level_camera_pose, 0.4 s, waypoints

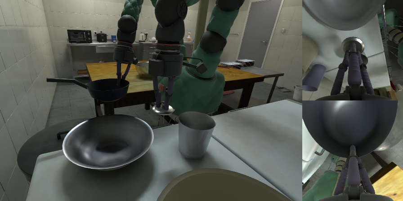R -129 220 676, -13 96 -26, -99 -15 -6, 7. L 44 201 436, 0 100 0, -41 0 91, 19. Camera 380, 1 40 92, 100 -3 0
R468555419487596474401485494007 L511550359500600500459500591019

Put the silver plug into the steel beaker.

R468555419487595473401485494000 L537553362500600500459500591000
